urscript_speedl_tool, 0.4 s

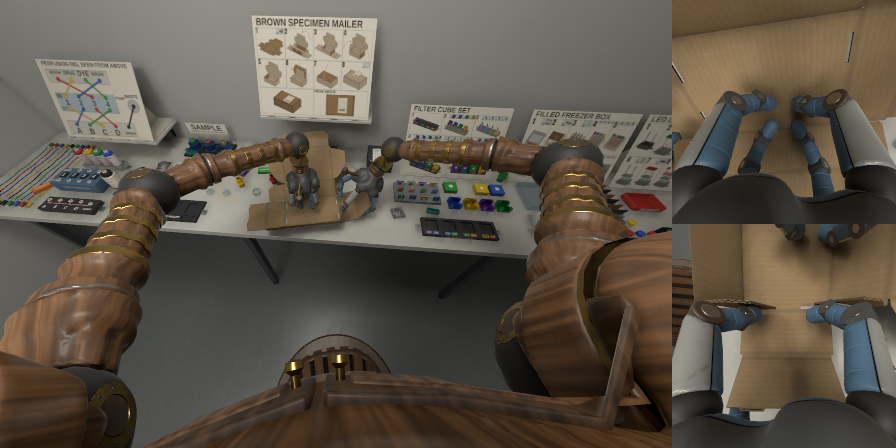R 61 724 603, -45 89 -6, 53 33 78, 90, tips 0 -54 179, 54 0 179, 0 55 179, -55 0 179. L -129 741 623, 0 100 -2, -70 -2 -71, 35, tips 0 28 178, 28 -1 179, 0 -27 179, -28 0 179. Base. Head -8 56. Camera 762, 0 83 56, 100 0 0

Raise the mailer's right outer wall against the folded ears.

speedl(in_tool([0.051, -0.050, -0.025, -0.38, -0.38, 0.00]), a=5) # right
rq_move(138) # right
set_thumb([0.000, 0.000, 0.000]) # right
set_index([0.000, 0.000, 0.000]) # right
set_middle([0.000, 0.000, 0.000]) # right
set_ring([0.000, 0.000, 0.000]) # right
speedl(in_tool([-0.001, 0.001, 0.000, 0.00, 0.00, 0.00]), a=5) # left
rq_move(191) # left
set_thumb([0.000, 0.000, 0.000]) # left
set_index([0.000, 0.000, 0.000]) # left
set_middle([0.000, -0.004, -0.002]) # left
set_ring([0.000, 0.000, 0.000]) # left
set_base([0.000, 0.000, 0.000])
set_head([0.00, 0.00])
